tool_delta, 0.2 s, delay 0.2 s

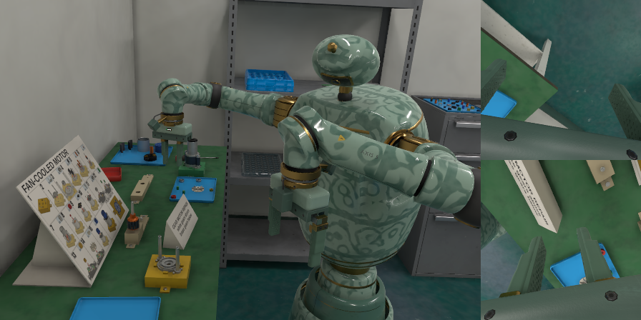R -189 459 1262, 0 100 0, -96 0 29, 35. L 116 402 695, 0 100 0, 51 0 -86, 110. Base. Camera 672, 2 33 94, 100 -5 0

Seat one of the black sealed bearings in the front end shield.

R419535501500500483496 L500500500500500500500 B500500500
